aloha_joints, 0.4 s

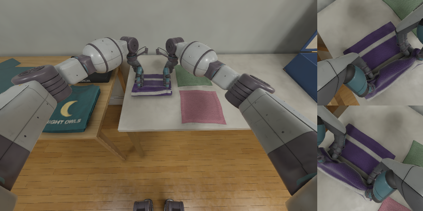R joints 89 19 -67 61 72 -96 36, 774 -55 47, -74 4 -68, 68 7 -73, 20, tips 21 37 153, 30 77 154, 6 78 154. L joints 94 26 -78 62 82 -91 33, 780 131 50, -73 -4 -68, -68 6 73, 19, tips 21 -38 153, 30 -77 155, 6 -77 155. Torso joints 473. Base. Head 0 54. Camera 193 0 624, 58 0 -81, 0 -100 0
[1.644, 0.456, -1.357, 1.083, 1.433, -1.586, 0.580, 0.16, 0.021, -0.038, 0.153, 0.030, -0.077, 0.155, 0.006, -0.077, 0.155, 1.547, 0.327, -1.161, 1.064, 1.255, -1.681, 0.628, 0.17, 0.021, 0.037, 0.153, 0.030, 0.077, 0.154, 0.006, 0.078, 0.154, 0.473, 0.000, 0.000, 0.000, 0.001, 0.950]

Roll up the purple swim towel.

[1.645, 0.457, -1.356, 1.084, 1.433, -1.588, 0.581, 0.19, 0.021, -0.036, 0.153, 0.030, -0.079, 0.155, 0.006, -0.080, 0.154, 1.548, 0.328, -1.161, 1.065, 1.256, -1.683, 0.628, 0.20, 0.021, 0.036, 0.153, 0.030, 0.079, 0.154, 0.006, 0.080, 0.155, 0.473, 0.000, 0.000, 0.000, 0.001, 0.952]
